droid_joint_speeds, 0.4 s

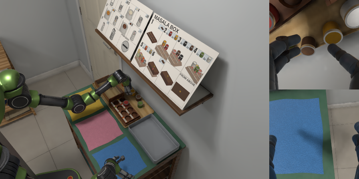R joints 7 18 116 57 -113 82, 598 -162 133, 53 21 -82, 37 -93 0, 126, tips 0 -75 146, 12 74 147, -12 74 147. L joints 18 44 70 -25 -78 -121, 752 460 94, 28 -8 -96, 29 96 1, 45, tips 0 32 145, 12 -30 146, -12 -31 146. Torso joints 509. Base. Camera 554 -700 1343, 14 68 -72, 98 -20 0

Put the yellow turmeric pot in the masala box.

[0.00, 0.00, 0.00, 0.00, 0.00, 0.00, 0.00, 0.000, 0.000, 0.000, 0.000, 0.000, 0.000, 0.000, 0.000, 0.000, 0.11, 0.19, -0.45, 0.25, 0.34, -0.34, 0.64, 0.000, 0.000, 0.000, 0.000, 0.000, 0.000, 0.000, 0.000, 0.000, 0.000, 0.000, 0.000, 0.000]
